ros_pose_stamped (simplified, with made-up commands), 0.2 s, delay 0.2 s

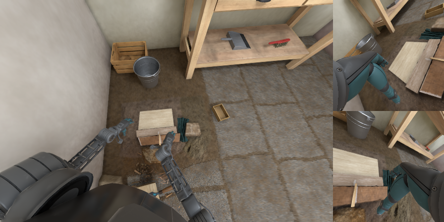R 312 60 267, 0 0 -100, 100 0 0, 96, tips 15 -12 123, 21 106 124, 4 106 125, -13 107 122. L 258 381 289, 0 0 -100, -100 0 0, 96, tips 15 12 123, 21 -106 124, 4 -106 125, -13 -107 122. Base. Camera 210 24 1165, 33 15 -93, 42 -91 0
right_pose: {position: {x: 0.3119, y: 0.0601, z: 0.2674}, orientation: {x: -0.707, y: -0.707, z: 0.000, w: 0.001}}
right_gripper: {position: 0.0960}
right_thumb: {thumb_x: 0.0149, thumb_y: -0.0120, thumb_z: 0.1231}
right_index: {index_x: 0.0211, index_y: 0.1056, index_z: 0.1242}
right_middle: {middle_x: 0.0039, middle_y: 0.1063, middle_z: 0.1253}
right_ring: {ring_x: -0.0126, ring_y: 0.1067, ring_z: 0.1216}
left_pose: {position: {x: 0.2579, y: 0.3809, z: 0.2893}, orientation: {x: 0.707, y: -0.707, z: -0.001, w: 0.000}}
left_gripper: {position: 0.0960}
left_thumb: {thumb_x: 0.0150, thumb_y: 0.0120, thumb_z: 0.1231}
left_index: {index_x: 0.0211, index_y: -0.1056, index_z: 0.1242}
left_middle: {middle_x: 0.0040, middle_y: -0.1062, middle_z: 0.1253}
left_ring: {ring_x: -0.0126, ring_y: -0.1069, ring_z: 0.1215}
base: {forward: 0.0000, left: 0.0000, turn_left: 0.000}

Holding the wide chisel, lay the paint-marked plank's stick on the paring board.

right_pose: {position: {x: 0.3123, y: 0.0596, z: 0.2675}, orientation: {x: -0.707, y: -0.707, z: 0.000, w: 0.000}}
left_pose: {position: {x: 0.2585, y: 0.3801, z: 0.2894}, orientation: {x: 0.707, y: -0.707, z: 0.000, w: 0.000}}
base: {forward: -0.0486, left: -0.0294, turn_left: -0.223}
